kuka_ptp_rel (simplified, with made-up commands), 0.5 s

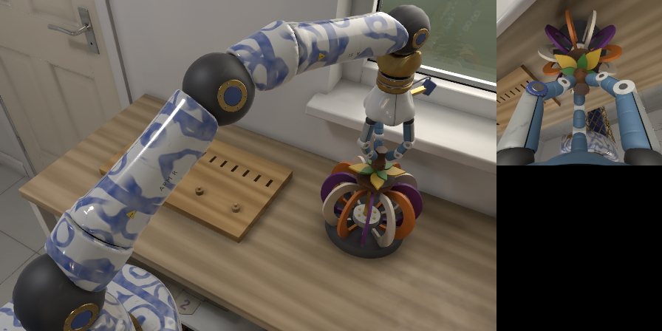R joints 14 51 -25 48 19 83 119, 615 -249 230, 1 -2 -100, -87 -49 0, 16, tips 0 -14 146, 17 9 146, -13 8 147. Torso joints 572. Base. Camera -85 -388 816, 62 39 -68, 52 -86 -2

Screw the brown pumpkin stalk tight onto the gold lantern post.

PTP_REL {A1 -1.28, A2 1.43, A3 -4.61, A4 -1.37, A5 4.10, A6 1.43, A7 28.47}
GRIP(1.5)
